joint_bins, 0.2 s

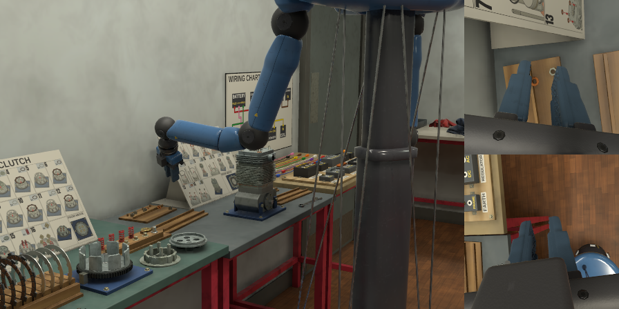R joints 32 -14 143 1 -98 20, 364 -390 1064, 44 -26 -86, -74 -65 -18, 17. L joints 43 13 85 30 -86 66, 505 456 919, 48 -24 -85, -86 -35 -38, 25. Torso joints 783. Base. Camera -1507 1096 1349, 90 -39 -17, -40 -92 0

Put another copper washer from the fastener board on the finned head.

128 128 128 128 128 128 47 135 137 103 141 148 166 67 128 128 128 128
